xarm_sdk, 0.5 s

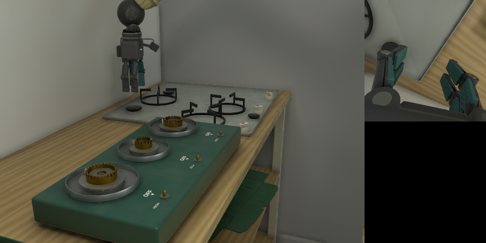R 872 -350 122, 2 0 -100, 2 100 0, 74. Camera 545 884 417, 13 -94 -32, -99 -13 -1
arm.set_servo_cartesian([871.7, -349.6, 121.6, -179.9, 0.9, 178.6])
arm.set_gripper_position(563)

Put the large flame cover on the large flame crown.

arm.set_servo_cartesian([898.4, -440.2, 97.1, -179.9, 0.2, 178.3])
arm.set_gripper_position(567)
